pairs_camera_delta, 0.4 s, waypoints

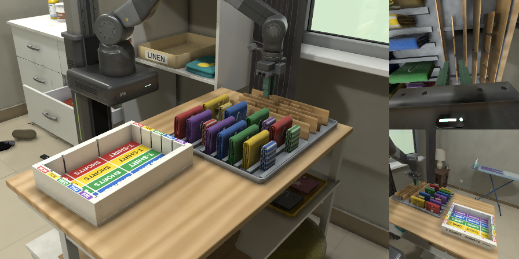R 259 -130 1399, -1 89 45, 66 -34 67, 18. Base. Camera 638, 1 -89 -45

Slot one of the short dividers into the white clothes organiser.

position x=+14 y=+58 z=+18 rotation rx=+0.0 ry=+0.8 rz=+0.3 | base forward=+0 left=+0 turn_left=+0.0
